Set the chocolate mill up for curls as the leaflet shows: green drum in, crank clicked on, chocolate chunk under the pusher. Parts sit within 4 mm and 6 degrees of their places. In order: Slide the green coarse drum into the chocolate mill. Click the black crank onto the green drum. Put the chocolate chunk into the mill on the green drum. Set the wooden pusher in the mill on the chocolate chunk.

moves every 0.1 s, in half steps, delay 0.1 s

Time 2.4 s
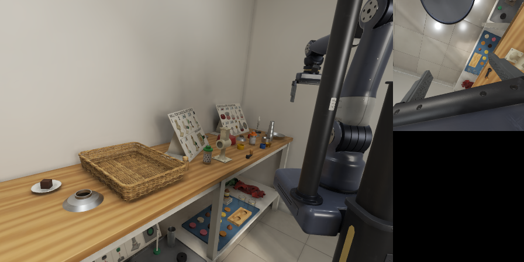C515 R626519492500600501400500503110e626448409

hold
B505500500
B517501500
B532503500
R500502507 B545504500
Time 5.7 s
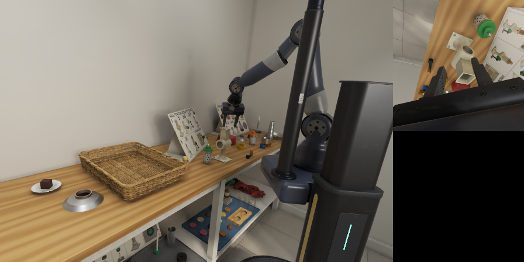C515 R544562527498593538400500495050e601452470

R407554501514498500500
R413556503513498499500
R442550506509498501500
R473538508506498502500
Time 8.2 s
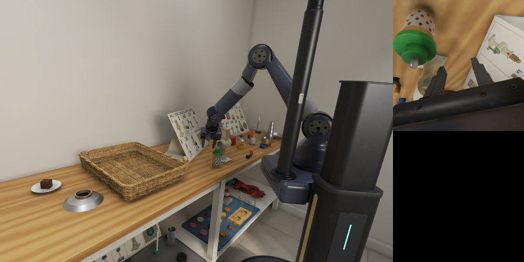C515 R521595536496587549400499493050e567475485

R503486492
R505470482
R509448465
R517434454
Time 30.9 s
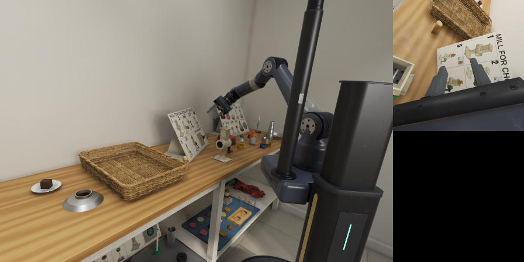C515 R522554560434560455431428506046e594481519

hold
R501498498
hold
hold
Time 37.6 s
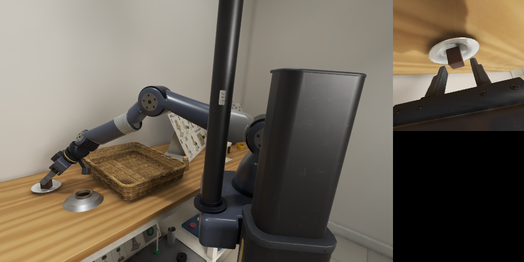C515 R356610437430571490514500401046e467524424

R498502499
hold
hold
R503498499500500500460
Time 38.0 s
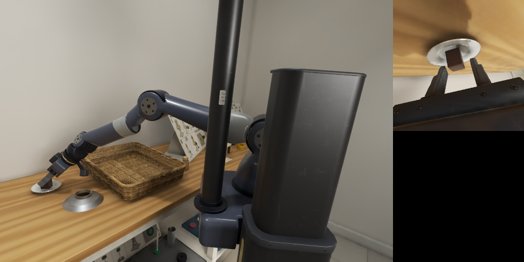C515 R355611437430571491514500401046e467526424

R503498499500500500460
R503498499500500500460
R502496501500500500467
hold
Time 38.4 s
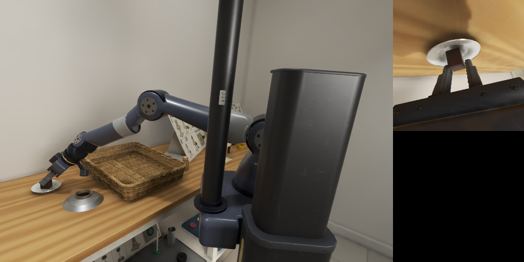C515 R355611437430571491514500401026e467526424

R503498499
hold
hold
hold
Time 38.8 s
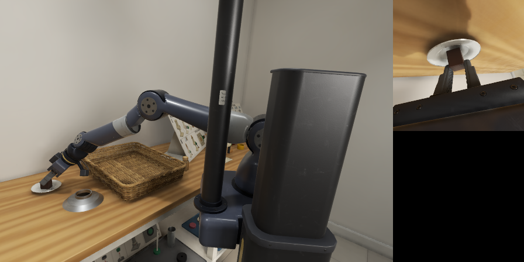C515 R355611437430571491514500401024e467526424

R503478502500502500500
R510456507497504498500
R535438519492514490500
R561432535490522483500
R577436546489528480500
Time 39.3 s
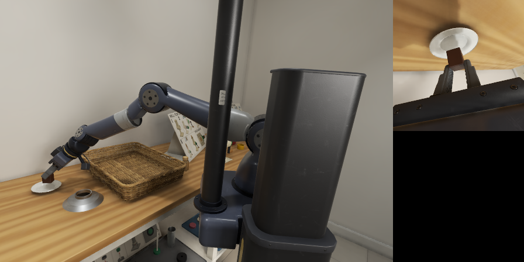C515 R358603439432573492509497400024e469517424

R587446553488530479500
R593454555488530479500
R595456556489532480500
R595460556492532480500
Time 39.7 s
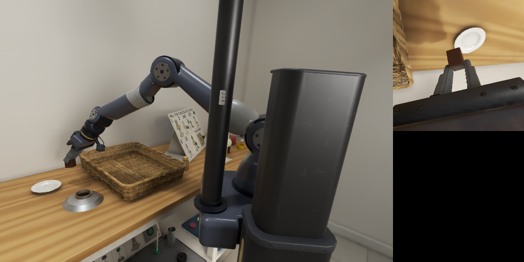C515 R376591450442581499486488402024e477497427

R597462557492532480500
R600466559493534483500
R598468558494534484500
R598470558495534482500
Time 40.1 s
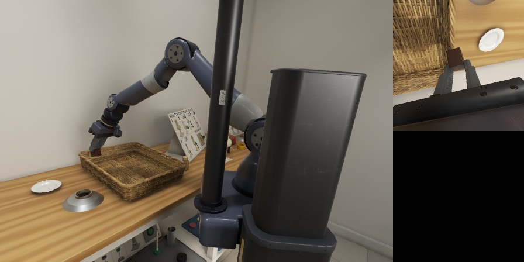C515 R397583462454588506461486409024e488483430

R600472559497536483500
R603474562499536484500
R602476560499536484500
R602478560500536486500
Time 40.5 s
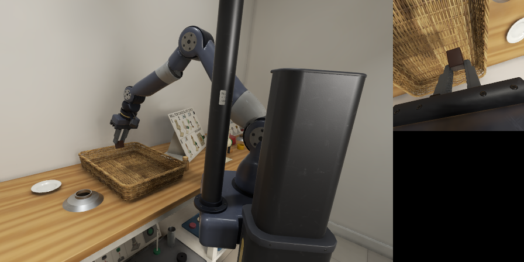C515 R418577475467593514437489423024e498474432

R603480562502538487500
R603482562504538488500
R602482560504536488500
R603482562505536489500
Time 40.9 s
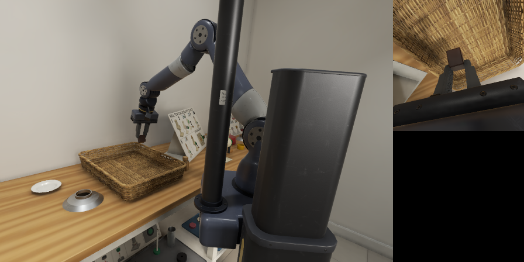C515 R440573489480596522418496443024e507468434

R602484560507536490500
R603486562507538490500
R602486560508536491500
R603486559510536492500
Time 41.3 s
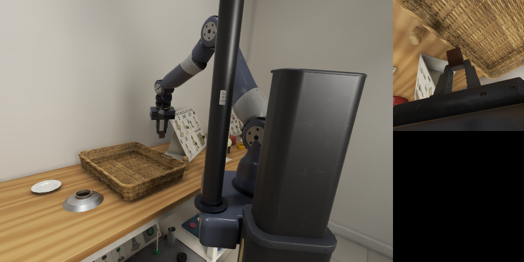C515 R462569502494596529406504468024e515465437

R602484560512536494500
R603484562513536492500
R603486559515536493500
R601484558516534494500
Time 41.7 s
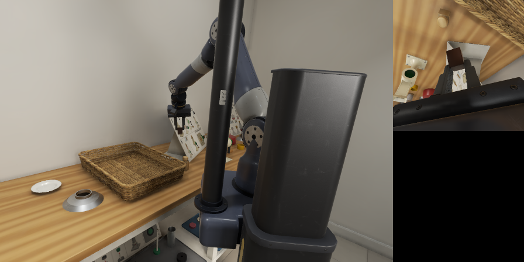C515 R484566516508593536401511495024e522463440

R600482559516534494500
R602482560517534497500
R602484560518534498500
R600482559519532496500
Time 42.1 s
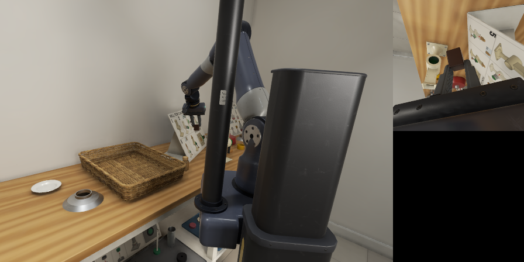C515 R508562531522587544404512525024e530463445

R600480559522532496500
R603480559523532499500
R600482559523530499500
R600484559523528499500
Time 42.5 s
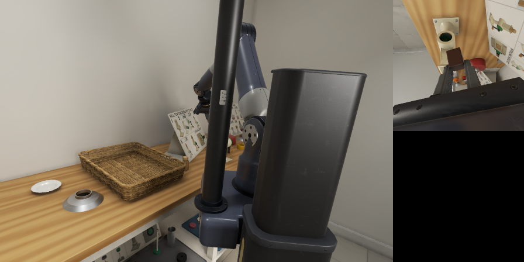C515 R527559542534580549412508546024e534464449

R592492554523526499500
R566506538517520500500
R537520521510510500500
R514516507
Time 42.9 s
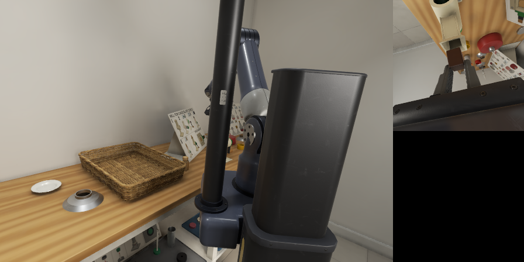C515 R546558554544573553422500563024e539468455

hold
hold
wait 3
R499498497
hold
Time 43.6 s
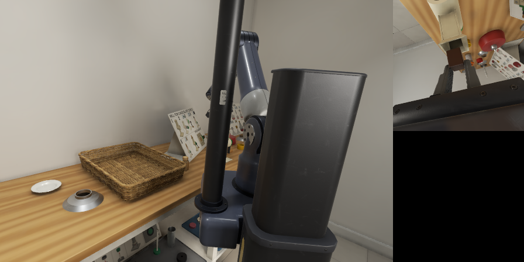C515 R548560555544572554423500564024e539469457

hold
hold
R500506500
R499514502
R499520502
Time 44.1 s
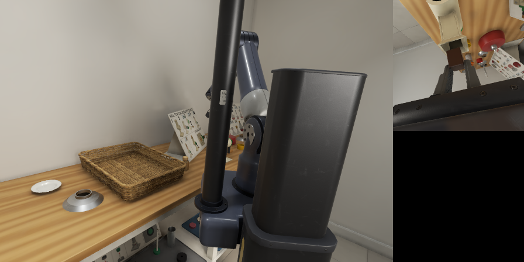C515 R548561555544572554423500564024e539469457

R500522500502498501500
R501522498
R502518497500500500514
hold
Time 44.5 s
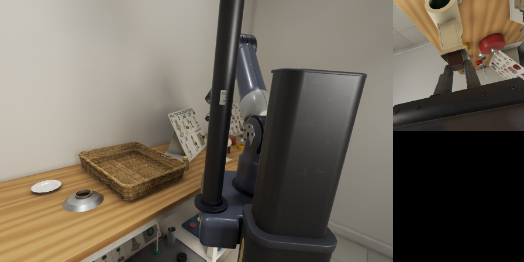C515 R547566555544572555423499563024e538471459

R501502498
hold
hold
hold
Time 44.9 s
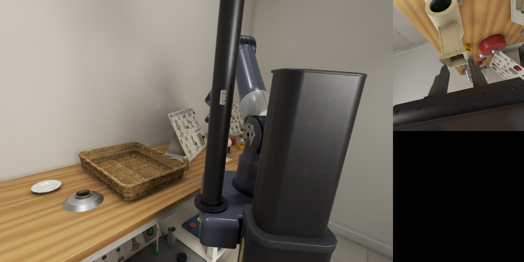C515 R547567555544572554423499563038e538472460

R492484487500500500512
R480472472499500502500
R458474452490500508500
R436486434480500515500
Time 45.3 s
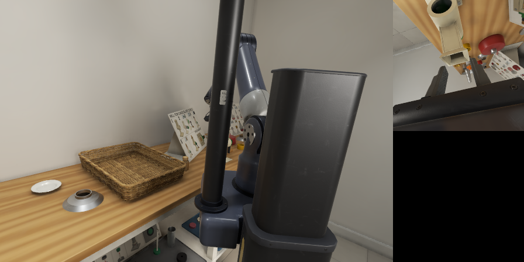C515 R545564553543572554423499563050e538470457

R424508428476500520500
R417530426475500522500
R416542428474500521500
R418544429474500521500
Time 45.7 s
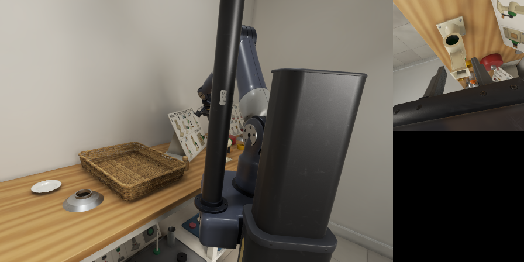C515 R529566538533585542423499563050e534466451

R418546429474500521500
R416548428472500522500
R418546429472502522500
R418548429472502522500
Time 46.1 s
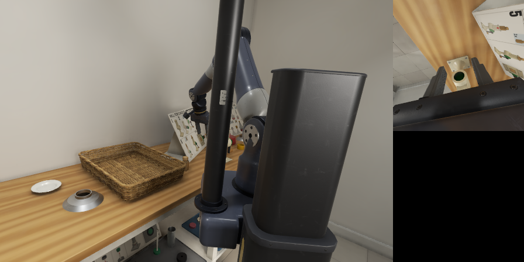C515 R511576523520595524423500563050e529467450

R420550430475500522500
R428552436476500520500
R452548457481500516500
R478540480488500511500
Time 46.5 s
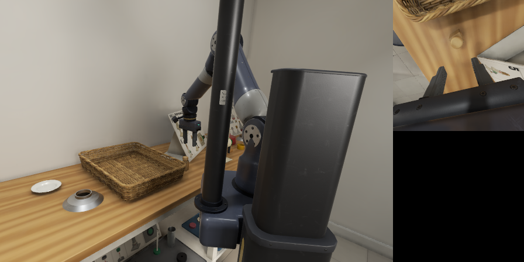C515 R494587508505600506423500564050e523471452

R493522493
R499506497498500503500
hold
hold
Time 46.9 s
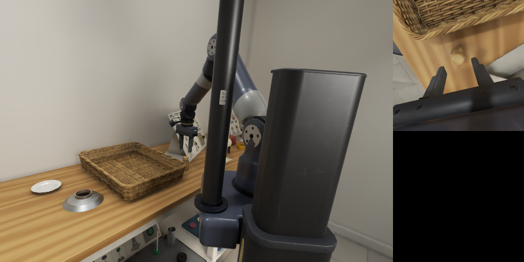C515 R490593506500600500423500564050e521474455

R501510498
R503524499
R503542499502500501500
R503552499
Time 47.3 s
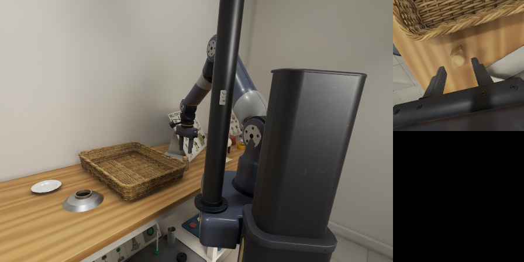C515 R490595506500600500423500564050e520475456

R503544499502500501500
R503530499
R502514497
hold
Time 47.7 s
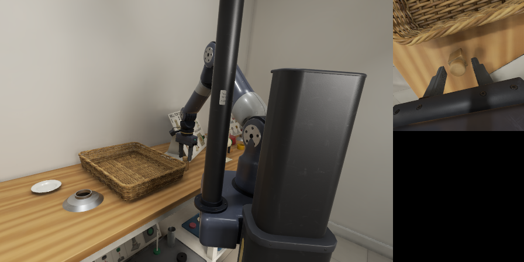C515 R490605506499600501423499564050e518480460

R501498498
hold
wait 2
R501498498500500500460
R501498498500500500460
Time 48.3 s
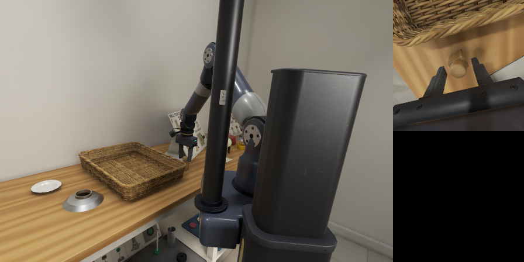C515 R490606506499600501423499564050e518481460

R503498499500500500460
R503498499500500500462
hold
hold
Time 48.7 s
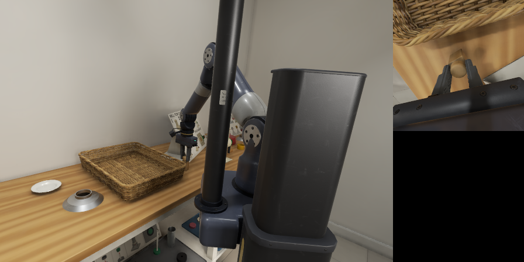C515 R490605506500600501423499564029e518481460

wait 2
R501480498502498501500
R504460501502494501500
R512436508500482500500
R520422516498470499500
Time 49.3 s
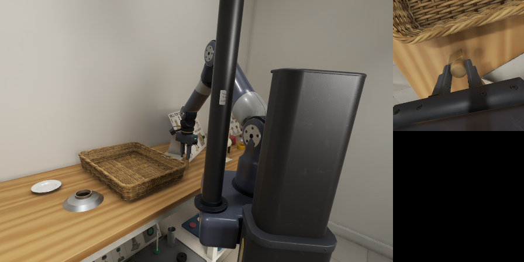C515 R491601506499600502421498562028e519478458

R532416524500464500500
R540422530500464500500
R545426536500464500500
R549428541500464500500
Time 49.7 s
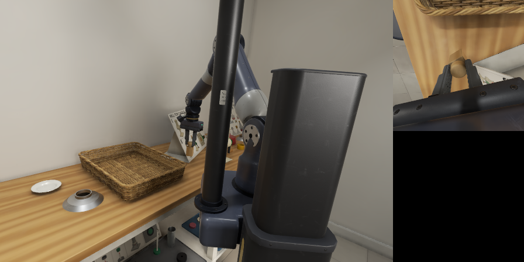C515 R497584511499600501409499540028e527470454

R554434542500462500500
R557440544500462500500
R561446549500464500500
R564450552500464500500
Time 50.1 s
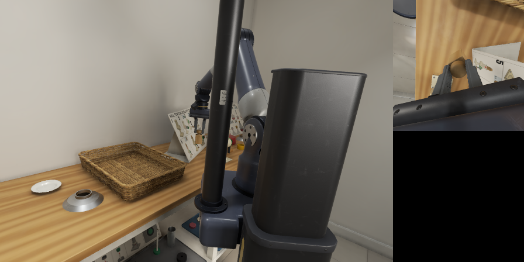C515 R508570521499600501401499513028e534467453

R566456553500462500500
R566462555500462500500
R568464557500462500500
R567464554500464500500
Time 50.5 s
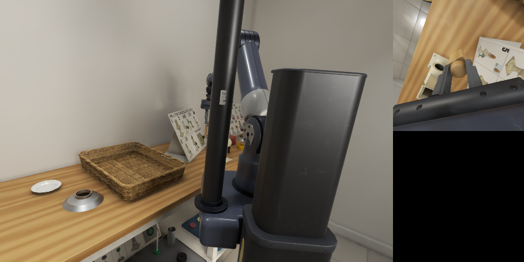C515 R522560533499600500401499485028e541469457

R566464553503464499500
R567462554503462499500
R567464554500464500500
R562470550500466500500
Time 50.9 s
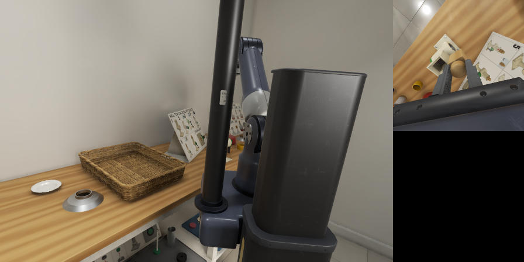C515 R537552545499600500409499458028e547474463

R542496534500476500500
R521516515501488498500
R507516505
hold
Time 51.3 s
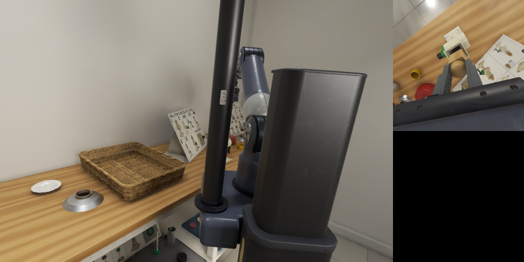C515 R546551553499600500418499442028e551480470

hold
hold
R504508498
R505520496499500502500
R504526498
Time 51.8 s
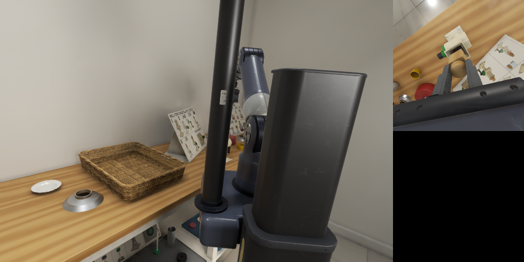C515 R546552554500600500419500442028e551481470

R501528498
R502532497
R502536497
R501536498
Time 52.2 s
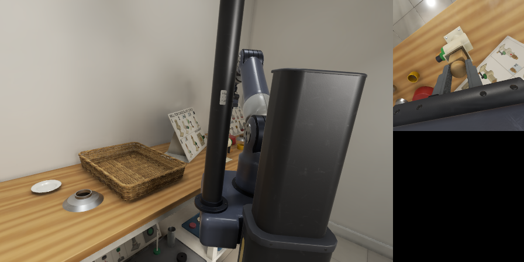C515 R547559554499600499419499442028e551482471

R501530498
R501516498
hold
hold
